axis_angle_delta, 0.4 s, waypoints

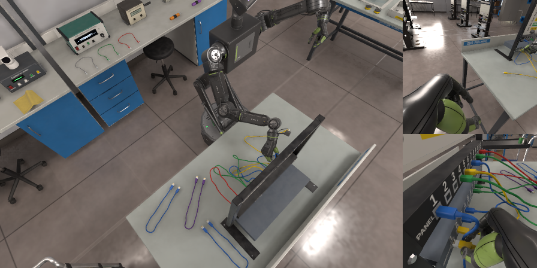R 674 -322 105, 63 1 -78, -4 -100 -5, 3, tips 15 32 124, 16 55 126, 6 46 63, -10 43 56, -22 42 51. L 328 419 288, -12 -64 -76, -99 17 2, 14, tips 15 -26 124, 15 -67 126, 7 -44 74, -10 -40 66, -21 -39 60. Base. Camera 810 -915 1322, -40 29 -87, 67 74 -6

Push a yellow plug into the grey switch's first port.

right position: 0.0 -0.1 -0.2; rotation: -0.53 -0.13 0.84 0.1; gripper: 0.0; thumb: 0.2 1.7 -0.6; index: 0.3 -1.6 -0.7; middle: 0.0 0.0 0.0; ring: 0.0 0.0 0.0; little: 0.0 0.0 0.0
left position: 0.0 0.0 0.0; rotation: 0.64 -0.37 0.67 0.4; gripper: 1.4; thumb: 0.1 -0.1 0.0; index: 0.1 0.1 0.0; middle: 0.0 0.0 0.0; ring: 0.0 0.0 0.0; little: 0.0 0.0 0.0
base: 0.0 0.0 0.0
